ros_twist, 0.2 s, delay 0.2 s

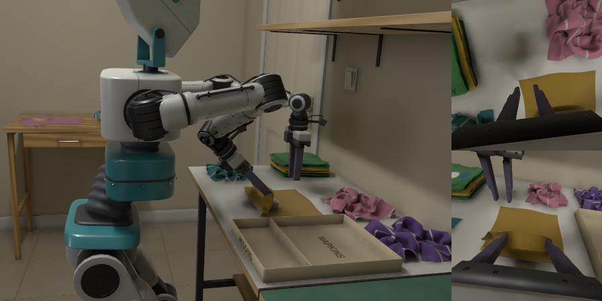R 437 36 53, 71 0 -71, -1 -100 0, 100. L 587 137 62, 0 1 -100, -1 -100 -1, 37. Base. Camera -30 -1318 513, 23 94 -23, 97 -23 5

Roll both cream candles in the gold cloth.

right_twist: {linear: {x: 0.045, y: 0.000, z: 0.002}, angular: {x: 0.00, y: 0.00, z: 0.00}}
right_gripper: {position: 0.100}
left_twist: {linear: {x: 0.000, y: 0.000, z: 0.000}, angular: {x: 0.00, y: 0.00, z: 0.00}}
left_gripper: {position: 0.037}
cmd_vel: {linear: {x: 0.000, y: 0.000}, angular: {z: 0.00}}
